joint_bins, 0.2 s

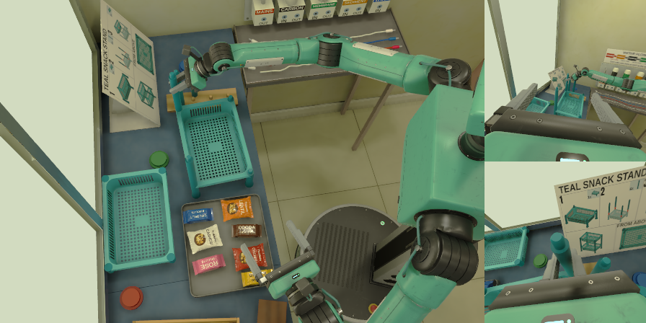R joints 64 27 -54 64 -126 46 6, 892 -195 239, 73 31 -60, 39 -92 0, 23. L joints 15 40 29 134 -86 70 -15, 475 313 501, 68 -73 -7, -73 -67 -8, 110. Torso joints 763. Base. Camera 498 582 1433, 8 -42 -90, -97 -24 3

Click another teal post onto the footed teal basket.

125 126 127 123 128 123 125 0 129 128 126 127 127 128 128 255 128 128 128 128
